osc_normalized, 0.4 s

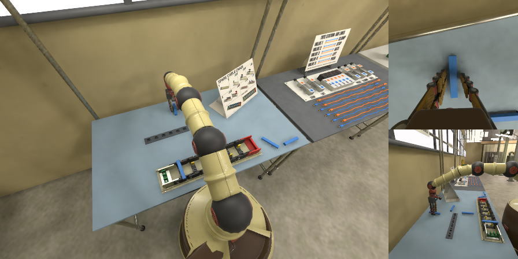R 820 -233 842, -1 -1 -100, -40 -92 1, 38. Base. Camera 41 145 1732, 47 -35 -81, -59 -81 0

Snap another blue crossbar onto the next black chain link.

[0.002, 0.001, -0.002, 0.013, -0.007, 0.000, 0.84, 0.000, 0.000, 0.000]
